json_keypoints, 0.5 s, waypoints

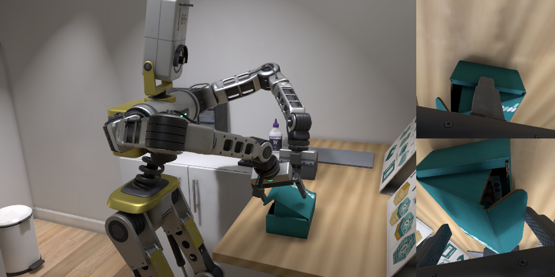R 462 -34 948, 21 50 -84, -96 -4 -26, 110. L 472 86 928, 2 -22 -98, 100 2 1, 0. Base. Camera 715 -1044 1450, -42 86 -29, 90 43 -4
{"right": {"points": [436.7, -94.7, 1048.4, 524.6, -32.1, 965.0, 399.7, -36.7, 930.7]}, "left": {"points": [470.2, 112.5, 1044.9, 482.1, 86.4, 928.0, 462.1, 85.9, 927.8]}, "base": [0.0, 0.0, 0.000]}

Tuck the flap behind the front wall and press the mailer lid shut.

{"right": {"points": [439.1, -94.3, 1047.6, 510.2, -32.5, 960.2, 422.1, -34.7, 935.0]}, "left": {"points": [469.6, 112.3, 1032.4, 479.9, 87.7, 914.9, 459.9, 87.3, 915.0]}, "base": [0.0, -0.1, 0.000]}
